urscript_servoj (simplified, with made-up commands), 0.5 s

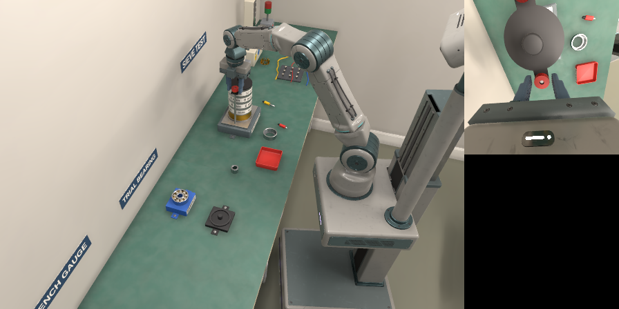R joints 19 29 -27 86 14 68 64, 491 -331 1033, 1 0 -100, -93 38 -1, 39. Torso joints 482. Base. Camera 430 909 1927, 4 -70 -71, -100 -5 -1
servoj([0.3309, 0.5002, -0.4651, 1.4985, 0.2357, 1.1922, 1.1243])
rq_move(164)
set_torso([0.482])
set_base([0.000, 0.000, 0.0000])

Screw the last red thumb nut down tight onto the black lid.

servoj([0.4931, 0.4749, -0.2273, 1.4950, 0.1100, 1.1817, 0.0703])
set_base([0.000, 0.000, 0.0006])
